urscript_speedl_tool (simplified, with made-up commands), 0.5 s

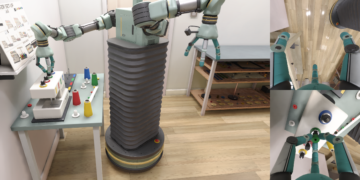R -511 442 1076, 0 100 1, 99 0 12, 19, tips 0 -16 146, 16 10 146, -15 9 146. L 312 259 836, 0 100 0, -67 0 74, 142, tips 0 82 147, 71 -41 147, -71 -41 147. Base. Camera 698, 2 46 89, 100 -3 0

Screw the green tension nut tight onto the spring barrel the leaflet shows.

right: speedl(in_tool([-0.001, 0.000, 0.001, 0.00, -0.01, 1.90]), a=5)
right: rq_move(248)
right: set_thumb([0.000, 0.001, -0.001])
right: set_index([-0.001, 0.001, -0.001])
right: set_middle([0.000, -0.001, -0.001])
left: speedl(in_tool([0.000, 0.000, 0.000, 0.00, 0.00, 0.00]), a=5)
left: rq_move(0)
left: set_thumb([0.000, 0.000, 0.000])
left: set_index([0.000, 0.000, 0.000])
left: set_middle([0.000, 0.000, 0.000])
set_base([0.000, 0.000, 0.000])
